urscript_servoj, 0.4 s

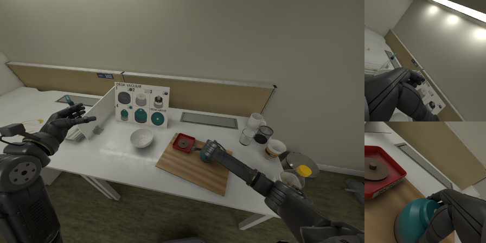R joints 27 29 -49 88 4 -73 73, 542 -203 52, 1 0 -100, 89 -46 1, 81, tips 5 -11 102, 20 89 104, 4 88 105, -10 84 102, -23 80 90. L joints 7 19 22 144 38 -70 86, 474 255 459, 67 -73 -11, -73 -68 4, 81, tips 13 10 103, 18 -89 104, 3 -89 105, -11 -90 102, -24 -88 86. Torso joints 794. Base. Camera 130 -7 719, 72 -8 -69, -11 -99 0
servoj([0.4741, 0.5106, -0.8491, 1.5296, 0.0624, -1.2770, 1.2773]) # right
rq_move(0) # right
set_thumb([0.005, -0.011, 0.102]) # right
set_index([0.020, 0.089, 0.104]) # right
set_middle([0.004, 0.088, 0.105]) # right
set_ring([-0.010, 0.084, 0.102]) # right
set_little([-0.023, 0.080, 0.090]) # right
servoj([0.1184, 0.3241, 0.3776, 2.5059, 0.6642, -1.2167, 1.5029]) # left
rq_move(0) # left
set_thumb([0.013, 0.010, 0.103]) # left
set_index([0.018, -0.089, 0.104]) # left
set_middle([0.003, -0.089, 0.105]) # left
set_ring([-0.011, -0.090, 0.102]) # left
set_little([-0.024, -0.088, 0.086]) # left
set_torso([0.794])
set_base([0.000, 0.000, 0.0000])

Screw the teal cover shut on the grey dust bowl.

servoj([0.4774, 0.5290, -0.8643, 1.5617, 0.0764, -1.3061, 1.2989]) # right
set_thumb([0.005, -0.014, 0.101]) # right
set_index([0.020, 0.092, 0.103]) # right
set_middle([0.004, 0.089, 0.105]) # right
set_ring([-0.010, 0.087, 0.102]) # right
set_little([-0.023, 0.083, 0.089]) # right
servoj([0.1202, 0.3262, 0.3813, 2.5119, 0.6671, -1.2228, 1.5071]) # left
set_torso([0.793])
set_base([0.000, 0.000, 0.0003])
